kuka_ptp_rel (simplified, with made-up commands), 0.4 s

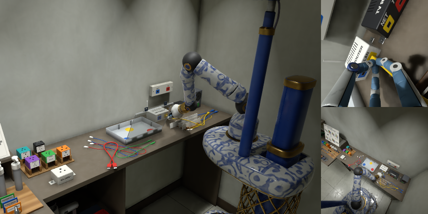R joints -38 53 -35 128 1 -45 -151, 598 7 842, 81 -10 -57, -57 -1 -82, 1, tips 0 -4 145, 8 7 148, -7 8 148. Torso joints 532. Base. Camera -657 1169 1556, 71 -61 -36, -64 -77 5

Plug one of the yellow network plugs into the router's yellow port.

PTP_REL {A1 -0.31, A2 -0.05, A3 -0.07, A4 -0.69, A5 0.21, A6 0.89, A7 -0.02}
GRIP(0.6)
